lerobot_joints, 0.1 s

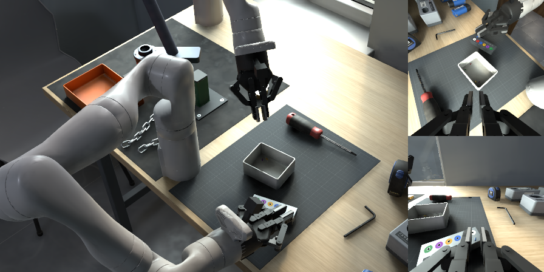R joints -109 77 -32 113 -24 54 155, 301 -495 41, 69 69 -24, 71 -71 1, 15. L joints 71 36 -1 109 -30 0 31, 248 -245 116, 17 -55 -82, -95 -30 0, 11. Camera 286 -1185 981, -13 69 -71, 99 11 -8
{"right_j1.pos": -109.3, "right_j2.pos": 77.2, "right_j3.pos": -31.8, "right_j4.pos": 112.6, "right_j5.pos": -24.4, "right_j6.pos": 54.1, "right_j7.pos": 154.7, "right_grip.pos": 17, "left_j1.pos": 70.9, "left_j2.pos": 35.9, "left_j3.pos": -0.8, "left_j4.pos": 108.9, "left_j5.pos": -30.1, "left_j6.pos": 0.3, "left_j7.pos": 31.3, "left_grip.pos": 13}

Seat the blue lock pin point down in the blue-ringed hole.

{"right_j1.pos": -109.3, "right_j2.pos": 78.0, "right_j3.pos": -31.5, "right_j4.pos": 112.3, "right_j5.pos": -24.2, "right_j6.pos": 53.8, "right_j7.pos": 155.0, "right_grip.pos": 12, "left_j1.pos": 70.9, "left_j2.pos": 35.8, "left_j3.pos": -0.8, "left_j4.pos": 108.9, "left_j5.pos": -30.1, "left_j6.pos": 0.3, "left_j7.pos": 31.3, "left_grip.pos": 13}
